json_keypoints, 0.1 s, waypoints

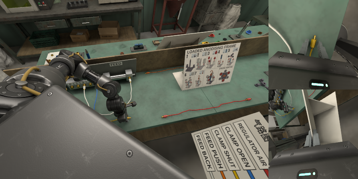R 330 -376 320, 6 62 -79, 53 -69 -50, 3. L 317 232 14, 14 -18 -97, -78 -63 1, 31. Base. Head 33 55. Camera 111 38 737, 48 31 -82, 54 -84 0
{"right": {"points": [323.0, -449.4, 413.9, 324.1, -367.7, 325.3, 336.2, -383.3, 314.0]}, "left": {"points": [300.9, 253.0, 131.1, 297.4, 215.8, 14.2, 337.1, 247.9, 13.9]}, "base": [0.0, 0.0, 0.000], "head": [0.574, 0.961]}

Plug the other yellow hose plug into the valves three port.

{"right": {"points": [323.6, -450.0, 414.0, 324.5, -368.4, 325.4, 335.2, -382.0, 315.3]}, "left": {"points": [300.9, 253.5, 131.9, 309.5, 225.9, 15.0, 325.1, 238.6, 14.9]}, "head": [0.568, 0.959]}
